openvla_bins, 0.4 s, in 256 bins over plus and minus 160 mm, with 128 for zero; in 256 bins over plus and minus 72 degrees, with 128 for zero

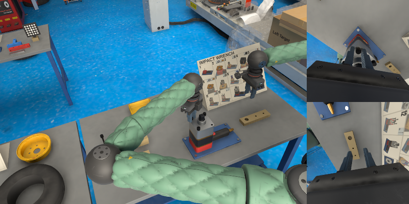R 503 -43 1273, 9 74 67, -35 -60 72, 34. L 182 75 1159, 9 74 66, 63 -56 53, 22. Camera 1035, -9 -74 -67

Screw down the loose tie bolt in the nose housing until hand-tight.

128 128 128 128 128 128 78 128 128 128 121 67 73 43
